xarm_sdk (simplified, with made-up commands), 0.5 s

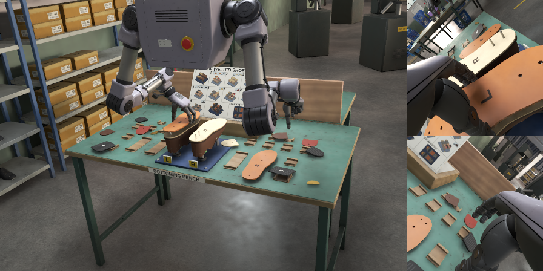R 306 -290 220, 16 0 -99, 97 18 16, 83, tips 15 -2 125, 25 96 126, 5 96 125, -11 40 66, -27 38 59. L 314 243 155, 6 -1 -100, -4 100 -1, 86, tips 15 5 125, 25 -94 126, 5 -97 126, -12 -43 55, -28 -40 51. Base. Camera -1195 -690 837, 80 44 -40, 45 -89 -7
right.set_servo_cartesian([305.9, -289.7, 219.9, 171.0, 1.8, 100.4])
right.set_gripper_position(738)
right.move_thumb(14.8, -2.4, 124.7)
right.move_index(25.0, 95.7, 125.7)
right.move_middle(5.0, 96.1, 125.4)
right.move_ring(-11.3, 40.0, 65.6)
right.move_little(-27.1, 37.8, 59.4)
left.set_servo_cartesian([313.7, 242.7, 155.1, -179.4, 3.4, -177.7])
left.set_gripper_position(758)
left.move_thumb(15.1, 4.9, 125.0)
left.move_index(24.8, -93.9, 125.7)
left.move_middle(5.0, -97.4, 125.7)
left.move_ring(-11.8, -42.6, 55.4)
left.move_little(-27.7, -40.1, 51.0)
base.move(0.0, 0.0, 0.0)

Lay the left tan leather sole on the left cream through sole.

right.set_servo_cartesian([306.4, -289.4, 219.9, 171.0, 1.8, 100.4])
right.set_gripper_position(736)
right.move_thumb(14.9, -2.2, 124.6)
right.move_index(25.0, 95.5, 125.6)
right.move_middle(5.0, 95.9, 125.4)
right.move_ring(-11.5, 40.2, 65.3)
right.move_little(-26.9, 37.8, 59.5)
left.set_servo_cartesian([311.5, 245.1, 155.8, -179.5, 3.5, -177.7])
left.set_gripper_position(626)
left.move_thumb(14.9, -9.1, 127.1)
left.move_index(25.3, -87.1, 126.4)
left.move_middle(4.0, -89.6, 125.8)
left.move_ring(-11.6, -42.2, 55.8)
left.move_little(-27.4, -39.7, 51.4)
